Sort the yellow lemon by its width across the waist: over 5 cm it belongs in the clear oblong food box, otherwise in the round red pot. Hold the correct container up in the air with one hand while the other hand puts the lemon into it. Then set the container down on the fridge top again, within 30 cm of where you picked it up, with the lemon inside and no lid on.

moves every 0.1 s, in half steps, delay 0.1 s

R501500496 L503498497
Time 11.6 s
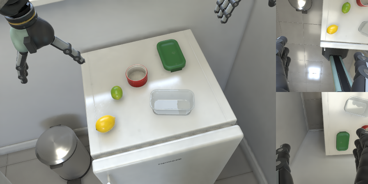C555 R564614394500600499402499478127t500425645i523574647m500574647r477574647e595543325 L433617355500600500598500521126t500576645i523426647m500426647r477426647e434542279

R492516491502490504500t500503500i500496500m500496500r500496500 L505514497500492497500t500496500i500504500m500504500r500504500e501506508
R476542479501474511500t500505502i500498501m500498501r500498501e547510506 L510540498497480495500t500493500i500507500m500507500r500507500e492514509
R461568469503462518500t500517505i500492503m500492503r500492503e570520510 L513564498495468490500t500493500i500505500m500505500r500505500e480532517
R450580463505454522500t500501499i500499499m500499499r500499499 L517576499495462490500t500496500i500504500m500504500r500504500
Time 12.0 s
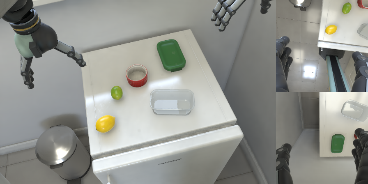C555 R559622391493600500408493462124t500430647i523571648m500571648r477571648e605545326 L434625355504600498594497534120t500570645i523432647m500432647r477432647e432545280

R443590459508448525500t500507502i500496501m500496501r500496501 L520588498493458489500t500497500i500504500m500504500r500504500
R440590460512446526500t500515503i500492502m500492502r500492502 L520592498492456488500
R440592457515446526500t500497498i500502499m500502499r500502499 L517592499490454487500t500497500
R439594454516444527500t500492497 L518596497489452488500t500493502i500503501m500503501r500503501
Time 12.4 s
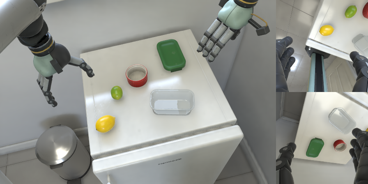C555 R546642383475597502432483429107t500440649i523564649m500564649r477564649e619556330 L438644355514599494578492563113t500567645i523436647m500436647r477436647e424558284

R440594457519446527500t500488496 L521596497488454490500t500501500i500500499m500500499r500500499
R441592458522448527500 L521594497486454488500t500499500i500501500m500501500r500501500
R444588461525450526500 L520586498486458488500t500490501i500505501m500505501r500505501
R447586460525454524500 L517580499487462491500t500500499i500499500m500499500r500499500
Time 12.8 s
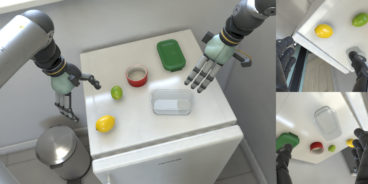C555 R532662374456590503468487406123t500429646i523570647m500570647r477570647e625569334 L443665355525596490551495586108t500563646i523438647m500438647r477438647e420572289

R453576466523460519500 L514568499490468494500
R461564469523466517500e503566518 L511558496490472494500
R474538481517480511500 L508536496493482496500
R492518491506492505500 L505514497
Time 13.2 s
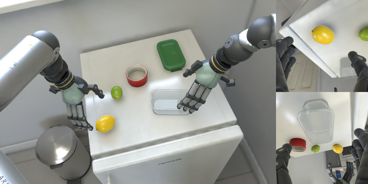C555 R523675369446584504492500400124t500428645i523570647m500570647r477570647e626581337 L445678355531594488533501595110t500564645i523437647m500437647r477437647e419582291

hold
hold
hold
hold
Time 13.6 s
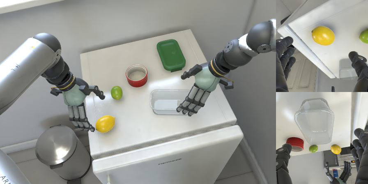C555 R523675368445583504493500400124t500428645i523570647m500570647r477570647e626581337 L445678355531594488532501595110t500565645i523437647m500437647r477437647e419582291

hold
L503496497
hold
L503498497500498500500
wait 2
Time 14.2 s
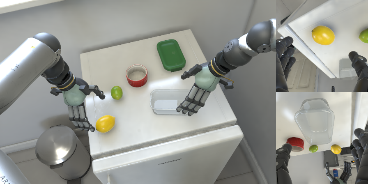C555 R523675368445583504493500400124t500428645i523570647m500570647r477570647e626581338 L446678355531594489532501595110t500565645i523437647m500437647r477437647e419582291

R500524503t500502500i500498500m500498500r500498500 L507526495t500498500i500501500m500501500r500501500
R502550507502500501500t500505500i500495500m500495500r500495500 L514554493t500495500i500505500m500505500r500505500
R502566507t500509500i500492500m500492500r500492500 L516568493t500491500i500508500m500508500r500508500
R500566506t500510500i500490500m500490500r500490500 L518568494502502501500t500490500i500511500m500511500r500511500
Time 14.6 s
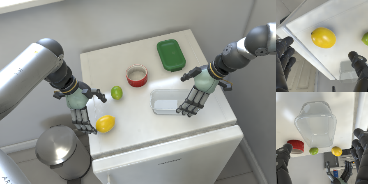C555 R523683370445583504493500400118t500431645i523566647m500566647r477566647e624587339 L447686354531594488532501595105t500562645i523439647m500439647r477439647e419587293

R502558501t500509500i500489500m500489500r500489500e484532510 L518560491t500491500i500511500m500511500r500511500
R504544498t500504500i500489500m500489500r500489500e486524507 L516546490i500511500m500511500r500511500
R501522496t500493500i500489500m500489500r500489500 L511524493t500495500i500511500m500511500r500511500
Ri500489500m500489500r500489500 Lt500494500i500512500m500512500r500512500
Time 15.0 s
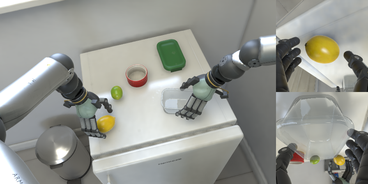C555 R523694370445583504492500400097t500439646i523553647m500553647r477553647e622592341 L451698353531594488532501595083t500553645i523452647m500452647r477452647e419593294

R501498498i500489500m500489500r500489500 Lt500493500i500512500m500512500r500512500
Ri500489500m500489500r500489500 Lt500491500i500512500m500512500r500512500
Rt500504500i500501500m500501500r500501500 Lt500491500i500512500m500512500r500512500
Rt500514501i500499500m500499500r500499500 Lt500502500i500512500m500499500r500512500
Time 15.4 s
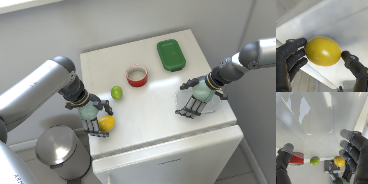C555 R523695370445583504492500400092t500431645i523541647m500541647r477541647e622592341 L451698353531594489532501595067t500548645i523465647m500463647r477466647e419593294

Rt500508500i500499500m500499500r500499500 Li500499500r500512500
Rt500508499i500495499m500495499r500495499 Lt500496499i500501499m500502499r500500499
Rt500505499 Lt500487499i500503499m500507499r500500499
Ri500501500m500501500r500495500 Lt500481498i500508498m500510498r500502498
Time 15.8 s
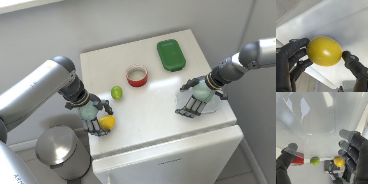C555 R523695370445583504492500400083t500441645i523541647m500541647r477539647e622592341 L451698353531594489532501595067t500549645i523467647m500464647r477475647e419593294

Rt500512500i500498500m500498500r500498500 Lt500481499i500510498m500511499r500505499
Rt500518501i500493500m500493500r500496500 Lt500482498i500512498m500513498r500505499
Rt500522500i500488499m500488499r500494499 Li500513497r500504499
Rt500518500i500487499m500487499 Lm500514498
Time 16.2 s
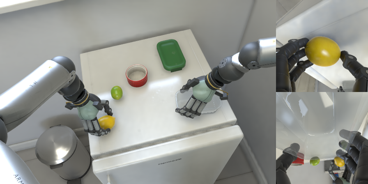C555 R523695370445583504492500400078t500447645i523542647m500542647r477536646e622592341 L451698353531594489532501595062t500544645i523467647m500464647r477479645e419593294

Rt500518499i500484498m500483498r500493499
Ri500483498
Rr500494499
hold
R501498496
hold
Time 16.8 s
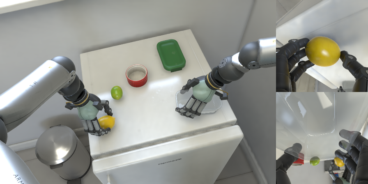C555 R523695370445583504492500400075t500449644i523542647m500542647r477534646e622592341 L451698353531594489532501595061t500544645i523468646m500465647r477480644e419593294

hold
hold
R501486498500498500500 L503474497501502498500
R501474498 L504448498503504500500
